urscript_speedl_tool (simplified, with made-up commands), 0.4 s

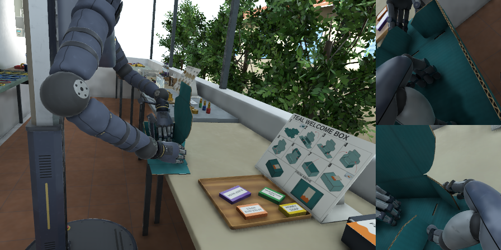R -50 384 926, -26 47 84, 96 5 27, 73, tips 17 35 123, 23 121 117, 4 125 121, -14 122 116, -32 112 96. L -88 417 1116, 1 100 -1, -29 1 96, 74, tips 15 -3 124, 21 -91 125, 3 -92 125, -12 -91 122, -27 -93 108. Base. Camera 1234, 3 28 96, 99 -11 0

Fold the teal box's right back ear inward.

right: speedl(in_tool([0.065, -0.038, 0.125, 0.02, 0.00, -0.01]), a=5)
right: rq_move(52)
right: set_thumb([0.000, 0.000, 0.000])
right: set_index([0.002, 0.016, -0.010])
right: set_middle([0.000, 0.000, 0.000])
right: set_ring([0.000, 0.000, 0.000])
right: set_little([0.000, 0.000, 0.000])
left: speedl(in_tool([0.000, 0.000, 0.000, 0.00, 0.00, 0.00]), a=5)
left: rq_move(58)
left: set_thumb([0.000, 0.000, 0.000])
left: set_index([0.000, 0.000, 0.000])
left: set_middle([0.002, 0.001, 0.002])
left: set_ring([0.000, 0.000, 0.000])
left: set_little([0.000, 0.000, 0.000])
set_base([0.000, 0.000, 0.000])
